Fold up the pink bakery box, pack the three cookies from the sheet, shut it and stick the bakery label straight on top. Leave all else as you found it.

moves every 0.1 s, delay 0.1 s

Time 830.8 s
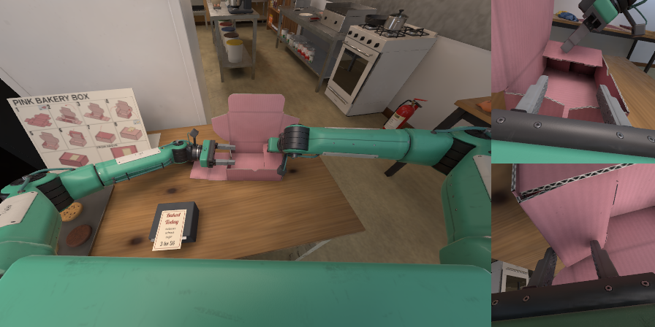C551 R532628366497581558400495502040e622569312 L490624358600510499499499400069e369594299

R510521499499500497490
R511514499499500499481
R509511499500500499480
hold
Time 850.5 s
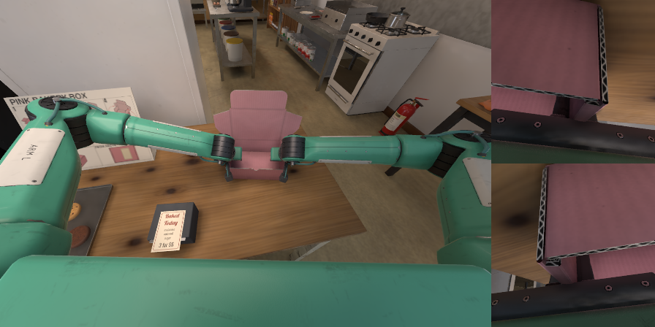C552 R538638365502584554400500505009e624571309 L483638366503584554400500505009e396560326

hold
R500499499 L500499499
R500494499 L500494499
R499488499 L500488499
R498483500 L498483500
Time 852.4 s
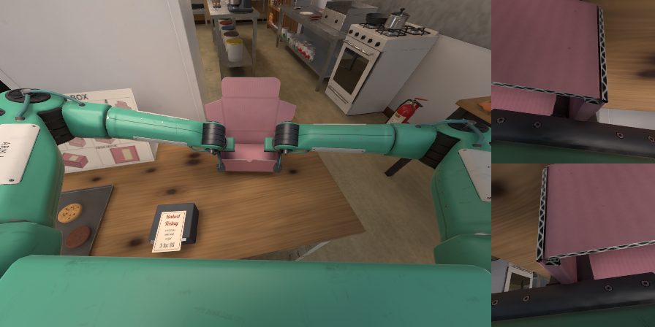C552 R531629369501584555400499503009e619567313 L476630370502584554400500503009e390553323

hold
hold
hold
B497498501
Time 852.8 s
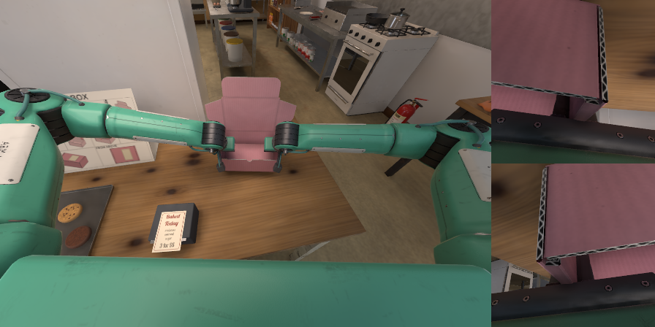C552 R531629369501584554400499503009e619567313 L476629370502584554400500503009e390553323

B490494506
B479488512
B467482518
B457475523
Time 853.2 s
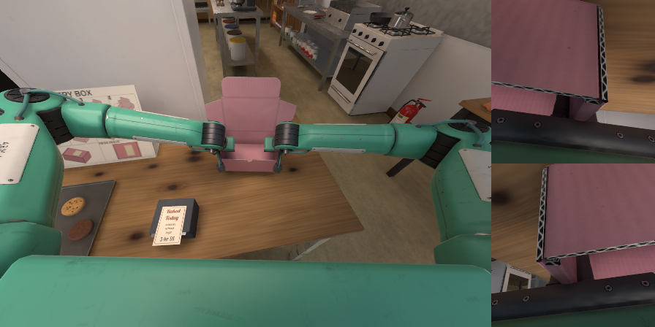C552 R531629368501584554400500503009e619567312 L477630369502584554400500503009e390553322

R501498497 L501497497 B450471527
B446468529
B443467531
B444467531
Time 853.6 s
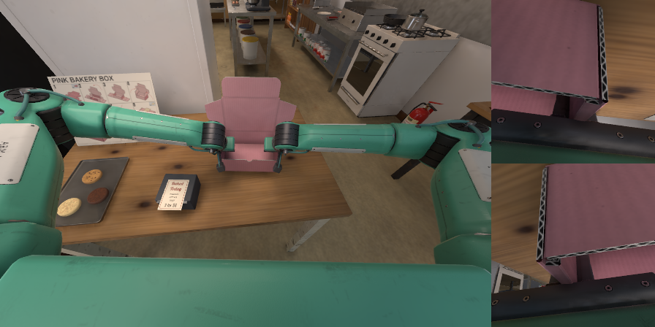C552 R531629369501584555400499503009e619567314 L476629370502584554400500503009e390553323

B446468530
B451472527
B459476523
B468482517
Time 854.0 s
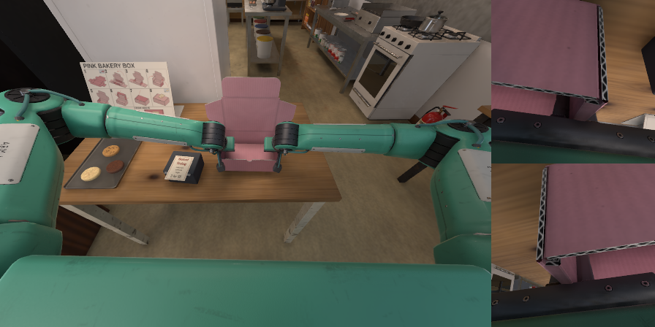C552 R531629370501584555400499503009e618567315 L476629370502584554400500503009e389553324

B479488511
hold
hold
hold
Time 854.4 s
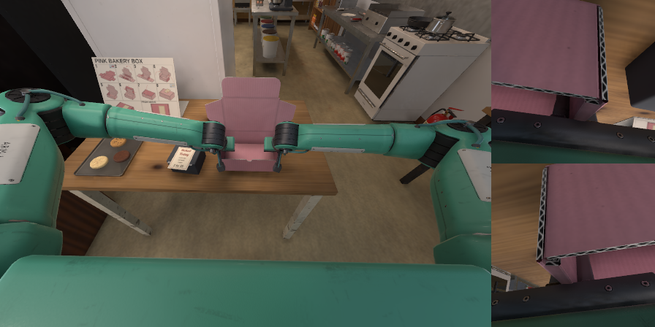C552 R531629370501584555400499503009e618567314 L476630370502584554400500503009e389553324

hold
hold
hold
hold
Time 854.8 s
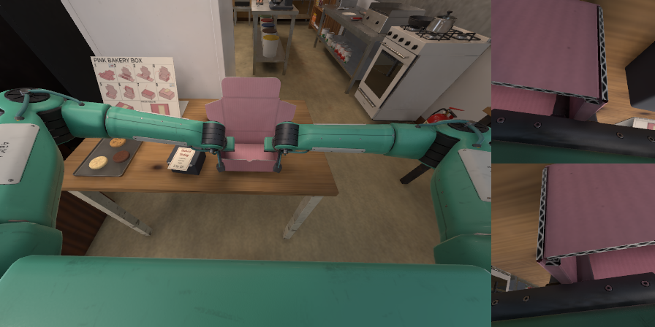C552 R531629369501584555400499503009e618567314 L476629370502584554400500503009e389553323

hold
R499505497 L499505497
R499511495 L498511495
R498517494 L498517494
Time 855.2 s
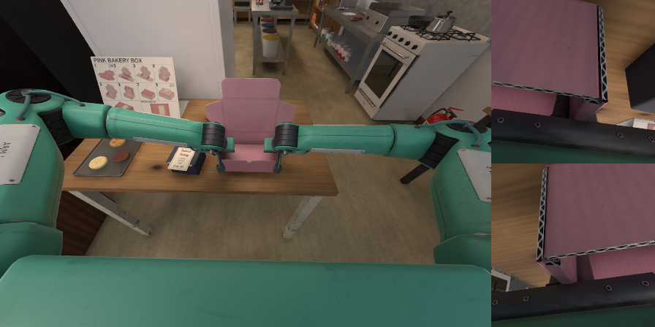C552 R531632368501584555400499503009e618568314 L476632369502584554400500503009e389555323

R498519494 L498519494
R499517495 L498517495
R499513497 L499513497
R500506499 L500506499501500500500
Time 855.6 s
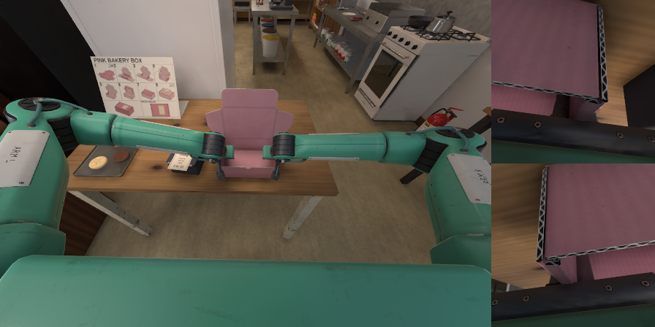C552 R530639367501584555400499503009e617572313 L475639367502584554400500503009e389559323

R500500499501500500510 L500500500501500500510
R500494498502501499500 L499494500502500500500
R500489496503501499520 L498489499503500500521
R499477491 L498477493503501500500
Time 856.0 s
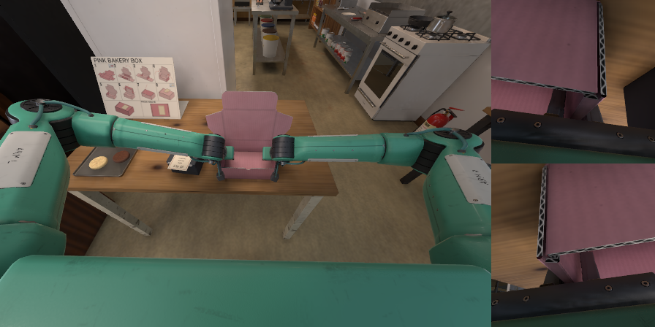C552 R530637366502582557400500504030e617572314 L475638368502583556400500503030e389559323

R500463485 L498463486
R502454481498502500500 L495454483
R507455480495505502500 L490454485500499500500
R519459482487513505500 L475457494499498500500
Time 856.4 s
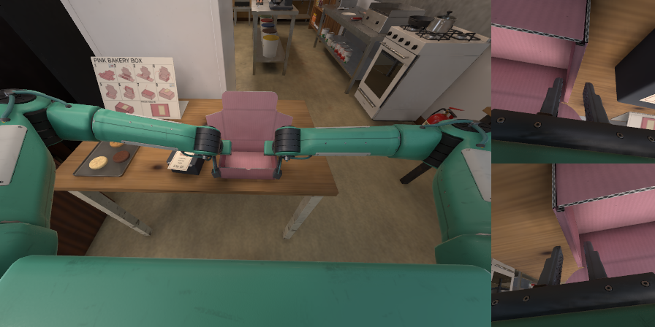C552 R531621360503584555400499507030e620564313 L473621362503582558400500504030e383550320

R531464484479521507500 L459462504497498500504e466475472
R539467486473528509500 L445470512496498500500
R542468489471532511500 L438478516496498500506
R539469497475535510500 L434489517495496500500
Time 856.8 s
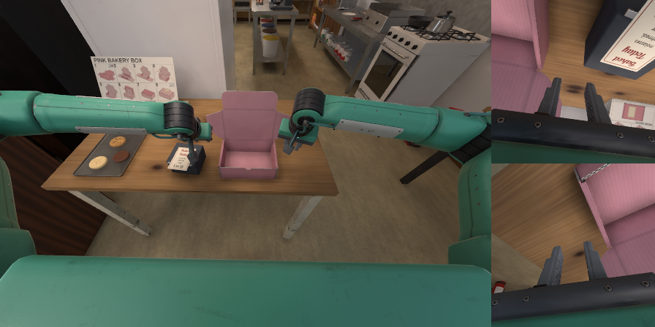C552 R546607354505597522410495543030e629557306 L453608366501584554400501501040e367542306

R535469506481539508500 L430496519494495499507
R527470517489542505500e501487500 L430502518494495499500e473503466
R521471526495545502500e495484504 L430503518494496500507
R517471532499546499500 L430502517494496500500
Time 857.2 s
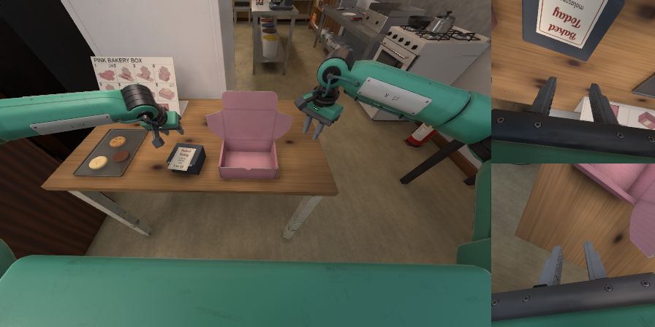C552 R558595361502600501451500587030e631552304 L424609374499589546400501495054e355544290

R515473532501545497500 L430503517493495499508
R512478526501535497500 L431504517493495500500
R508485517501524498500 L433504516494495500507
R505492508501512499500 L438505515495496500500
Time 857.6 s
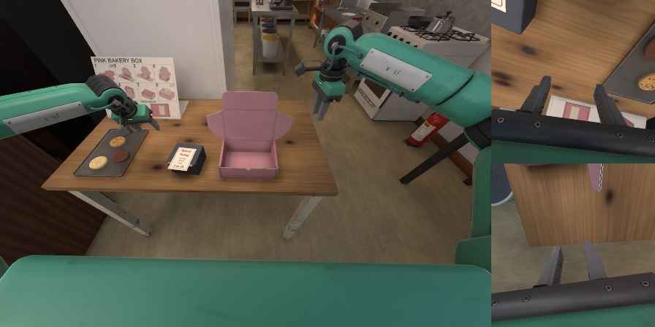C552 R563586372505600499500501600030e627548308 L395611382497593536401501488069e350547283

L444507513496496500505
L451511511496497500500e502502504
L456514510496497500503
L461515510497498500500
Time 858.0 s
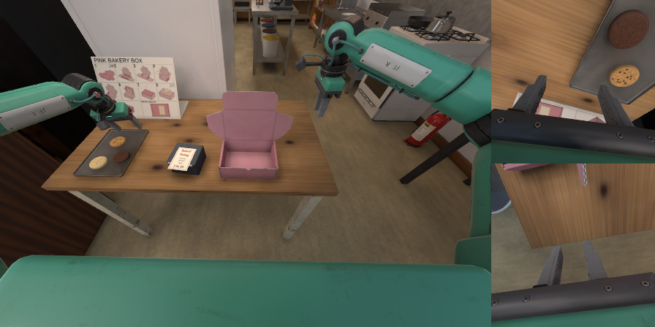C552 R564585373505600499504500600030e626547308 L374616387497595530401502484077e350548283

L462518509497498501503
L464517508498498501500
L464517508498497500504
L463516508498497500500
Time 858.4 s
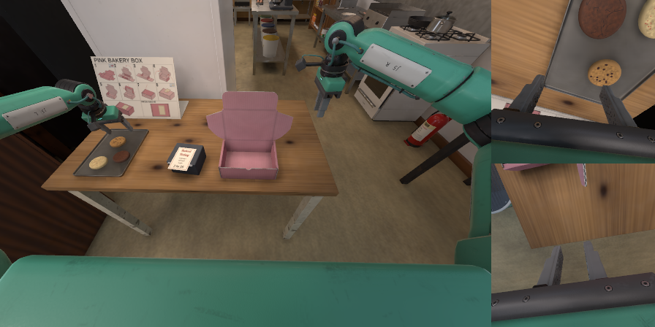C552 R564585373505600500504500600030e626547308 L358624391496597526402501481084e352552286

L465516508497498500504
L470514507
L476511505499499501500
L487504502
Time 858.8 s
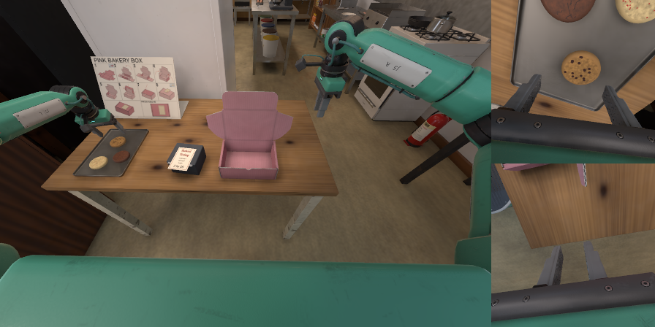C552 R564585373506600500504500600030e626547308 L345630395496597522402501479088e355556292

hold
hold
hold
hold
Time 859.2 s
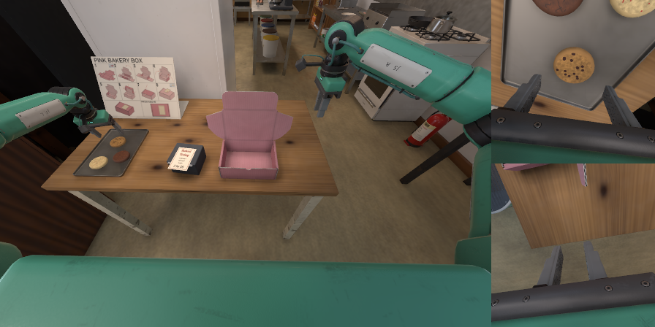C552 R564585373505600500504500600030e626547308 L343631395495597522402500478088e355556292

L501499499
hold
L502498499
L502498499
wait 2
L500504498
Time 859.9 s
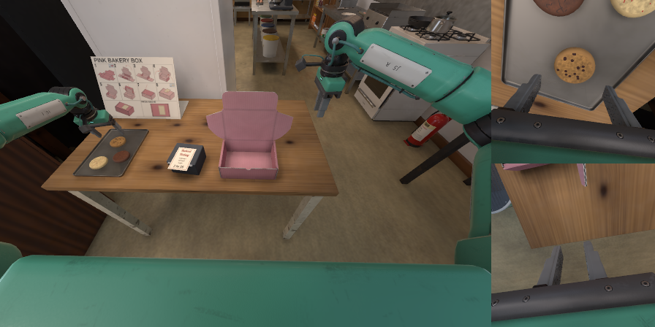C552 R564585373506600500504500600030e626547308 L344631395495597522402500478088e355556292

L500511497e503503506
L500516496
L500518497
L500518497
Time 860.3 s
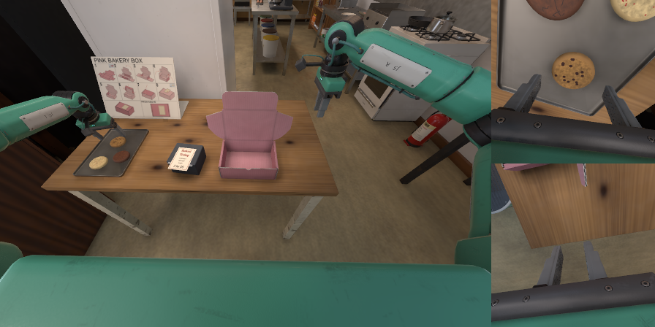C552 R564585373505600500504500600030e626547308 L343636394495597522402500478088e356558293

L500515498
L500510498
L501507498
L501503499
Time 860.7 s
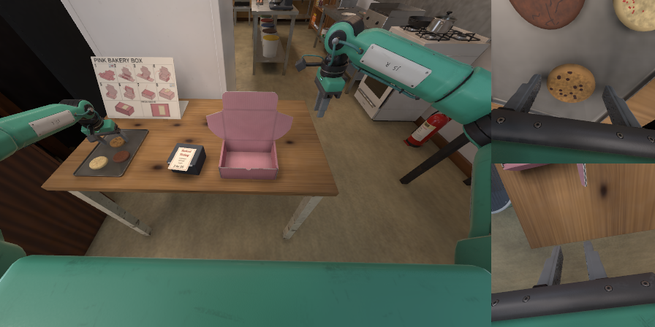C552 R564585373506600500504500600030e626547308 L343642394495597522402500478088e356560294

hold
hold
L501498499500500500497
hold
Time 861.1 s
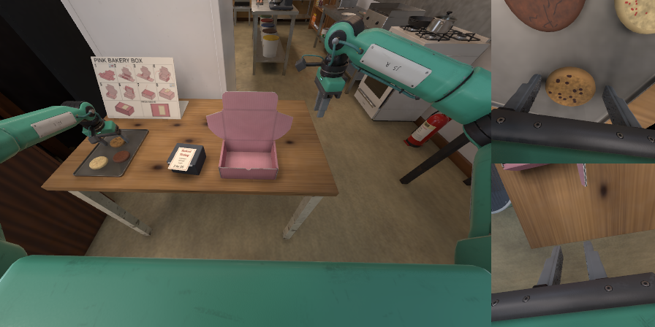C552 R564585373506600500504500600030e626547308 L343643394495597522402500478085e356560294

L501499499500500500497
hold
L501498499500500500497
hold
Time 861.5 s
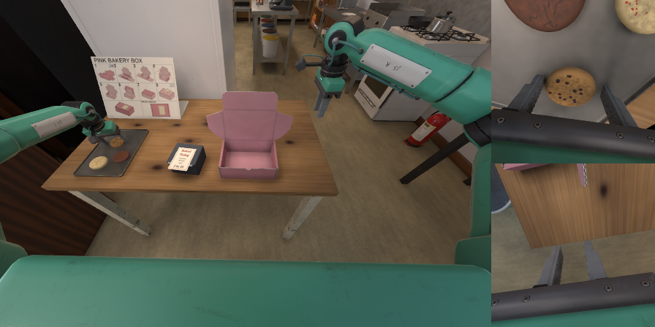C552 R564585373506600500504500600030e626547308 L343643394495597522402500478079e357560294

L501498499500500500497
hold
L501499499500500500497
hold
